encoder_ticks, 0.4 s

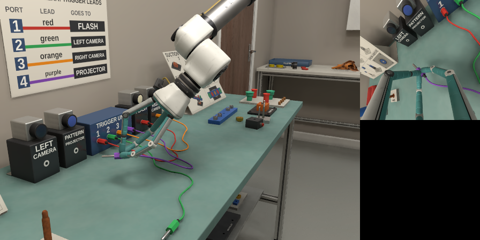R joints 103 16 -127 99 -134 21 69, 575 135 86, 43 55 -72, -44 -56 -70, 2, tips 0 -2 194, 10 3 198, -10 3 198. Torso joints 439. Base. Camera -27 539 371, 68 -67 -28, -70 -71 0
3217,2226,598,3174,521,2292,2829,2,0,-2,194,10,3,198,-10,3,198,439,0,0,2048

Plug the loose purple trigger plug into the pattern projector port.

3147,2192,681,3091,496,2480,2950,17,0,9,190,-15,-8,186,15,-9,186,441,0,0,2048
